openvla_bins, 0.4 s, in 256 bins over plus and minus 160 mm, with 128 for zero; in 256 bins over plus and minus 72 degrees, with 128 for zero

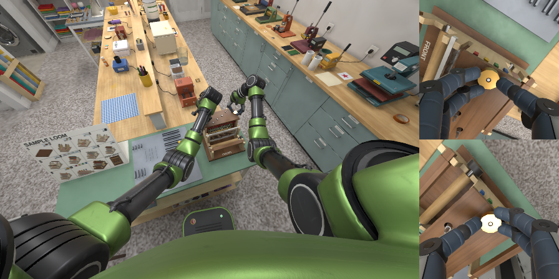R 166 -179 902, 1 53 85, 95 25 -17, 16, tips 0 -17 143, 12 14 146, -12 17 145. L -35 -124 867, 1 53 85, -69 -61 39, 16, tips 0 17 144, 12 -19 146, -12 -12 145. Base. Camera 899, 0 -52 -85

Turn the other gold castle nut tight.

128 127 128 128 156 175 3 128 121 132 128 133 130 128 134 131 129 128 128 128 152 168 5 128 141 133 128 117 132 128 120 131 128 128 128
